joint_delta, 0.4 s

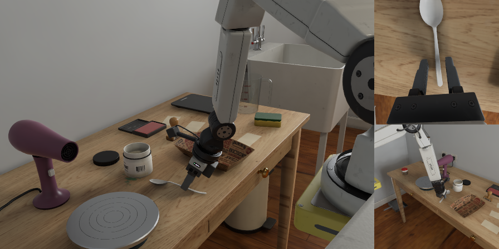R joints 32 62 103 -76 -20 32, 540 -197 29, 45 11 -89, 24 -97 0, 28. Camera 87 416 501, 55 -75 -38, -81 -58 -3

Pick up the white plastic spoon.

R495523481521497483500
